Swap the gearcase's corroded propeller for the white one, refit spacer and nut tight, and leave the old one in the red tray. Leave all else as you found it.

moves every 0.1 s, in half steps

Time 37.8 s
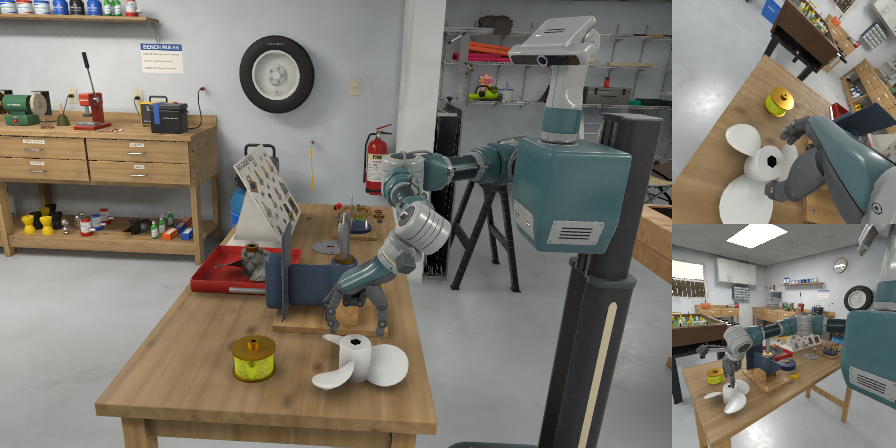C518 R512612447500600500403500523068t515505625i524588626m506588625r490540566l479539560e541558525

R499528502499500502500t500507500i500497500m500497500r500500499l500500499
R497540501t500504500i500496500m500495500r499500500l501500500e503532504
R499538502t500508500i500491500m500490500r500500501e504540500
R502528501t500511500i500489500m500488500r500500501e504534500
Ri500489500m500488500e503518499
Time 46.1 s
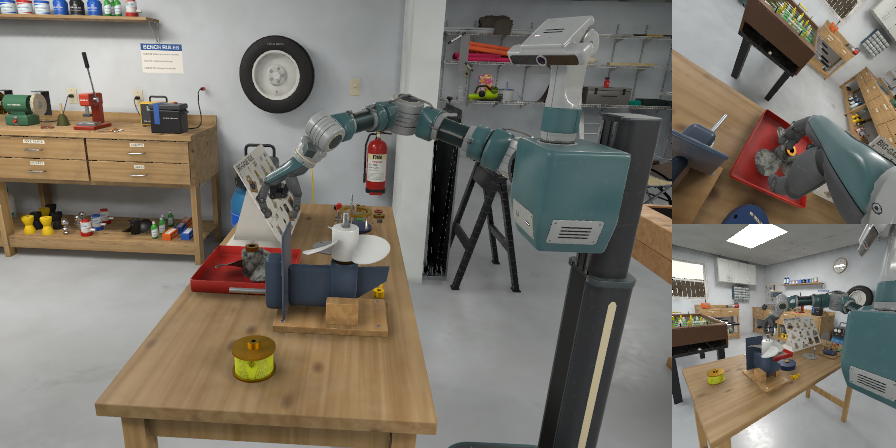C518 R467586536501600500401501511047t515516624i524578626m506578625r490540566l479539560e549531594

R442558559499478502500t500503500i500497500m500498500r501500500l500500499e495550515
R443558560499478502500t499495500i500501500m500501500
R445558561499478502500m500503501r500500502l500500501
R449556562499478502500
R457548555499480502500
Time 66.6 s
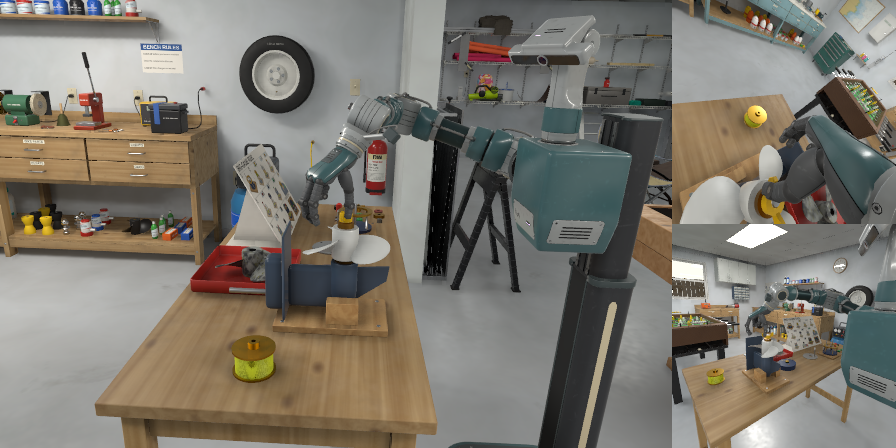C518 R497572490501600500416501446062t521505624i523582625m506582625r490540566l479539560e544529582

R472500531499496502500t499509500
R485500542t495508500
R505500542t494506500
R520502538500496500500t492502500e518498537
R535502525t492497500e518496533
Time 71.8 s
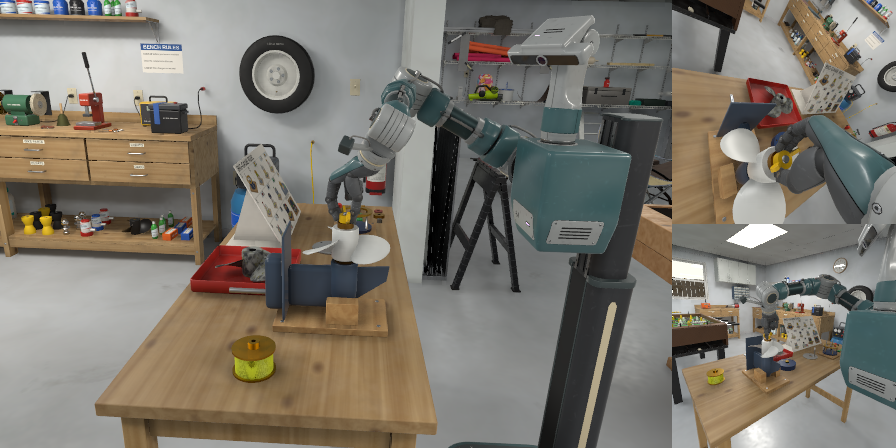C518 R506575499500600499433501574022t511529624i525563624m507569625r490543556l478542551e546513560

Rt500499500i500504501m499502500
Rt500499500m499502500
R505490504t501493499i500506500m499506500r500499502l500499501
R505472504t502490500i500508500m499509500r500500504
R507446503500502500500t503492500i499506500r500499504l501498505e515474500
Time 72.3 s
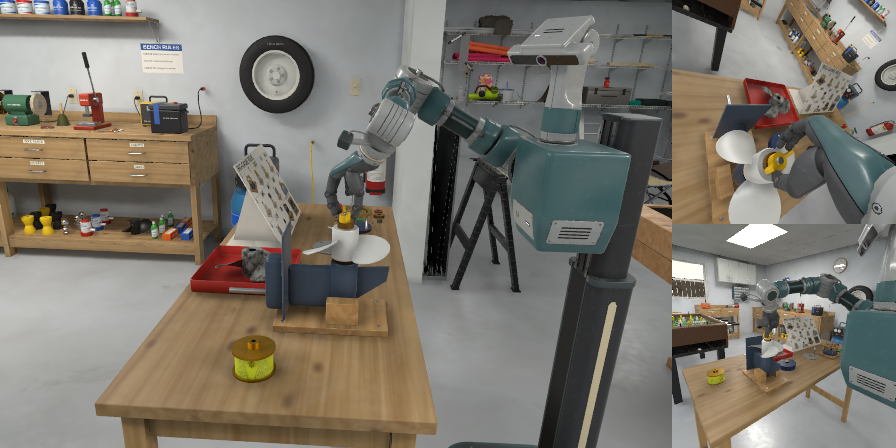C518 R507572500500600500434500575035t512522624i525569625m507576625r490542558l478541552e546512560

R508424502t502492501i499509501m499510500r500497504l501499505e531448495
R523416508t502490501i499512501m499513500r500498505l500499503e542436504
R549420518t501486500i500516500m500515500r500499505l500500502e555428519
R573432532t501483500i500518500m500515500l500500502e559434534
R587444541t500482500i500518500m501515500e567434540
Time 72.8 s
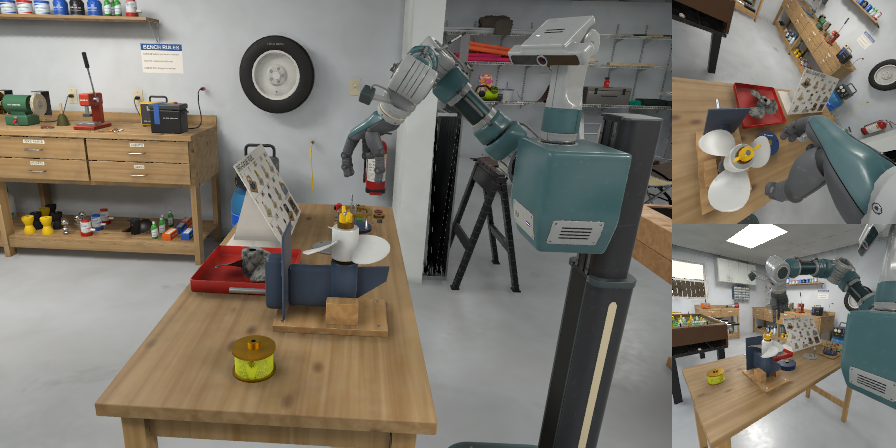C518 R516553504500600499434501576072t515505624i524589626m506595625r490540565l478539557e558496563

R580462537t500483499i500513500m500511500r500500501l500500502e559450539
R562474527t500489498e546466528
R538486513i500505499e531478514
R516492503i500504499m500501500l501500501
hold
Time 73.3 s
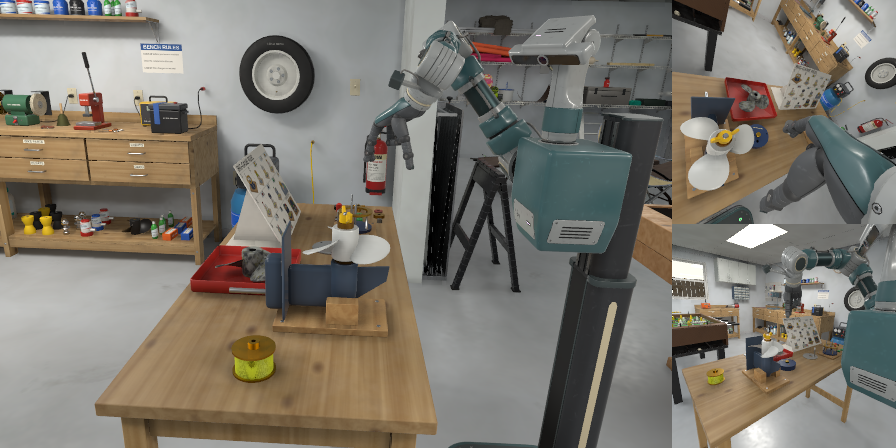C518 R529546510500600499434501575096t515488623i524605625m506606625r490540566l479539559e570487570

hold
hold
hold
hold
hold
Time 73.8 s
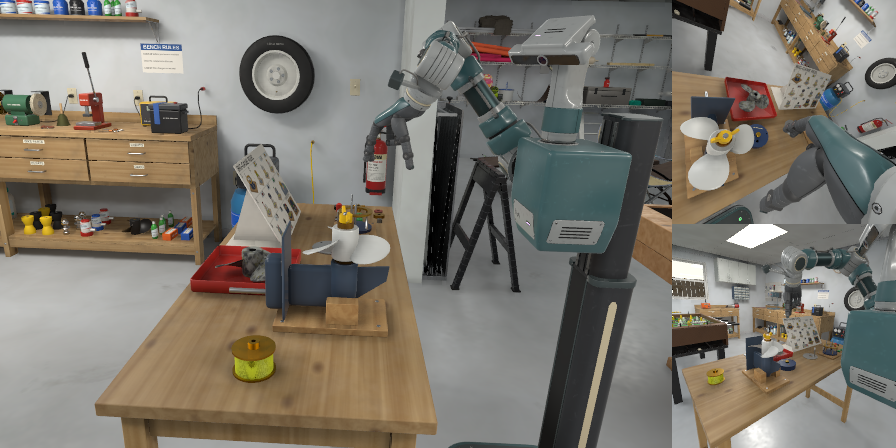C518 R529546510500600499434501575096t515488623i524606624m506606625r490540566l479539560e570487570

hold
hold
hold
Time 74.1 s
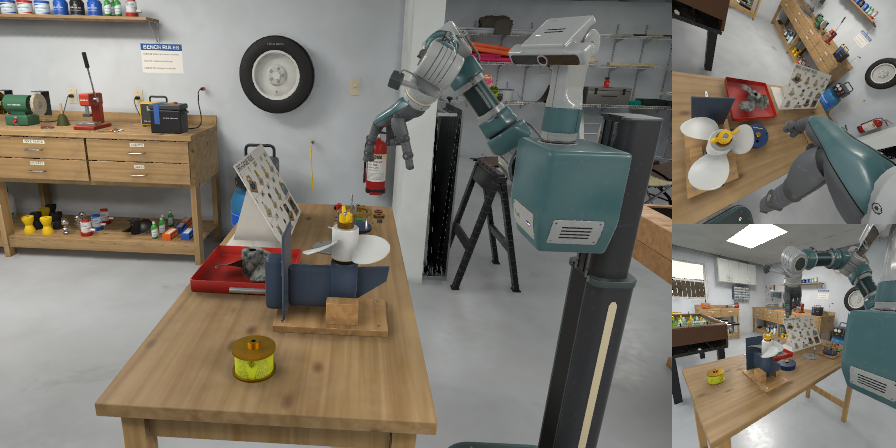C518 R529546510500600499434501575096t515488623i524606624m506606625r490540566l479539560e569487570

hold
hold
hold
hold
hold
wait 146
done
